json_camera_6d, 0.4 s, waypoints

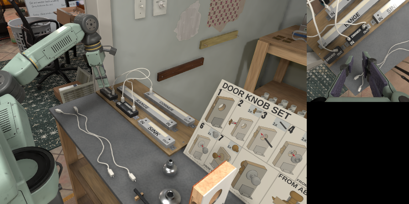R -209 -88 998, 15 82 56, 0 56 -83, 24. Base. Camera 659, 4 -83 -56
{"arm": {"position": [-0.209, -0.088, 0.998], "rotation": [0.988, -0.127, -0.083, 0.003, 0.562, -0.827], "gripper": 0.024}, "base": [0.000, 0.000, 0.000]}

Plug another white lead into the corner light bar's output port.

{"arm": {"position": [-0.285, -0.073, 1.012], "rotation": [0.922, 0.286, -0.263, -0.378, 0.506, -0.776], "gripper": 0.024}, "base": [0.000, 0.000, 0.000]}
